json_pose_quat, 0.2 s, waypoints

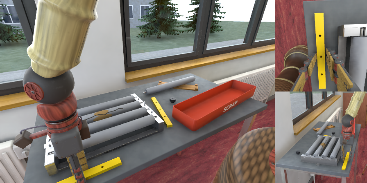R 445 313 870, 1 0 -100, 97 -25 1, 33. Camera 141 354 1254, 68 -57 -46, -66 -75 -3
{"arm": {"position": [0.445, 0.313, 0.870], "rotation": [0.003, 0.792, 0.610, 0.003], "gripper": 0.033}}

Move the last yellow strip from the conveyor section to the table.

{"arm": {"position": [0.445, 0.313, 0.874], "rotation": [-0.001, 0.791, 0.612, 0.003], "gripper": 0.034}}
